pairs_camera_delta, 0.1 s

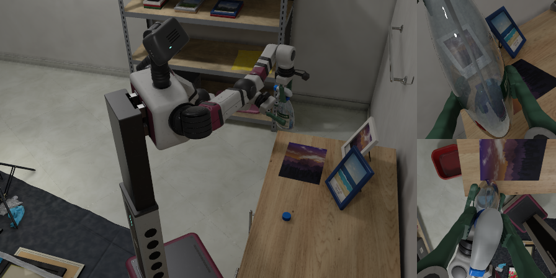R 331 -183 1898, 11 74 67, -57 60 -57, 32. L 349 -96 1972, 77 55 -33, -63 58 -51, 54. Camera 2242, -3 -76 -65

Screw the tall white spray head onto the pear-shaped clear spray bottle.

R: position x=+0 y=-2 z=+1 rotation rx=+3.2 ry=+18.3 rz=+16.1 grip=-32 | L: position x=-1 y=+0 z=+0 rotation rx=-0.6 ry=+0.0 rz=-0.2 grip=-9
